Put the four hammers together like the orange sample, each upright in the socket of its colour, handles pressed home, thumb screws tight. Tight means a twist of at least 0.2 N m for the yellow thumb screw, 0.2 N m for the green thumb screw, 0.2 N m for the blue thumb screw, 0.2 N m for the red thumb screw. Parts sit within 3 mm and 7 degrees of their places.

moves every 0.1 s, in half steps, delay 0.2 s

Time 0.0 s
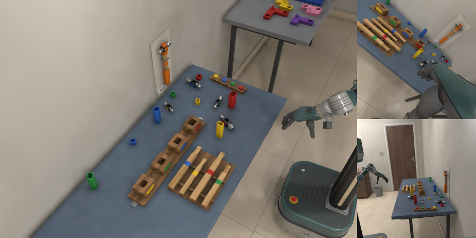C548 R610765471501600500411501546096t515488623i521606624m504606625r487607622l472604602e689742515

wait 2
Ri501500500r500489501l500498501
Ri502500500m501500500r500458494l502476507
Rm502500500r502436467l506446496
Rm502500500r503448447l507439468
Ri501500500r502476456l504462454
Rl502488463
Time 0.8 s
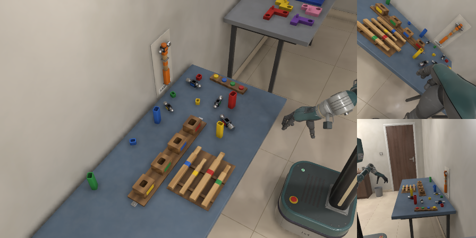C548 R610765471501600499411501546096t515488623i523605624m505606625r488551604l476564606e689742515

Rl500500483
Rr500501495l501500494
Rr500501496
R497500505502500501500
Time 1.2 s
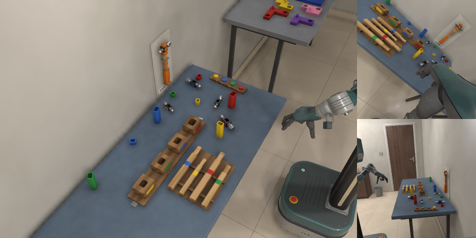C548 R610765471501600499411501546096t515488623i524605624m506606625r490540570l478539561e689742515

R491500513507500504500
R487500520513500509500
R481500528518498512500e494504514
R475500538523498514500e495504518
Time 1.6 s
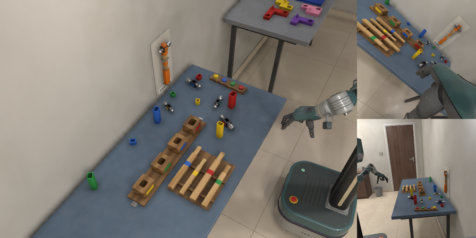C548 R608765473499600503411497546096t515488623i524605624m506606625r490540567l479539560e688742516

R471496545528498517500e490506524
R466492551533498520500e485506529
R460486557537496523500e484506531
R459480563542496526500e484506538
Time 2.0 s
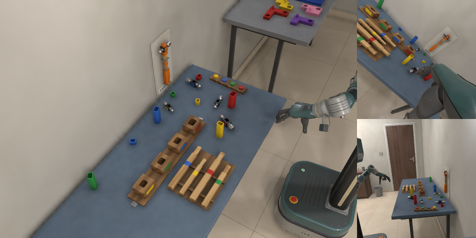C548 R602765482487597520412479542096t515488623i524605624m506606625r490540567l479539560e686743521

R456470566547496528500e481506543
R456462564552494529500e477504546
R455452562557494532500e474502549
R457444562562492535500e473502553
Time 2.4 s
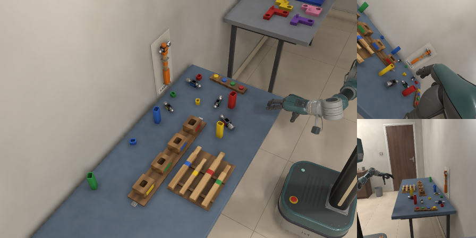C548 R592759497469582548417451529096t515488623i524605624m506606625r490540567l479539560e682744529

R457436555566492536500e472500557
R463430548572492536500e469496560
R469424538577492539500e468492563
R474422526582492540500e466488565
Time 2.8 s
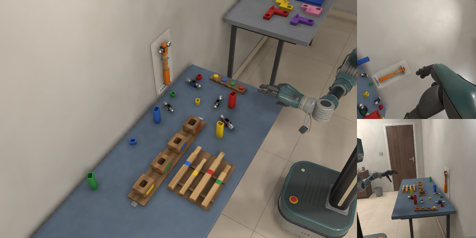C548 R581743511447535577435425490096t515488623i524605624m506606625r490540567l479539560e676744541

R481426514585492539500e463484568
R488432501590494539500e462478571
R493442490592494541500e462474573
R497458482597494542500e461470575
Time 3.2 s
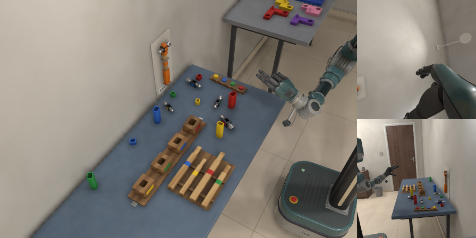C548 R577727515441478578456428446096t515488623i524605624m506606625r490540567l479539560e669741555

R502478477601496541500e461464577
R504498478603498542500e463456577
R504520484604498544500e463450575
R501542496605500543500e465446574
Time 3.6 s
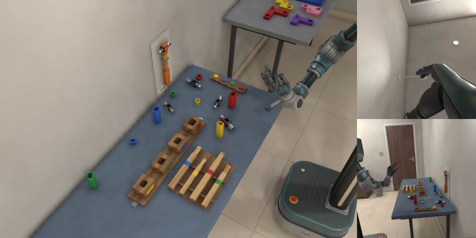C548 R577717510455419537474472408096t515488623i524605624m506606625r490540567l479539560e661734571

R495562512605502543500e468440573
R491578534605502541500e474436570
R485588558605502541500e477434567
R478592585605502541500e482432563
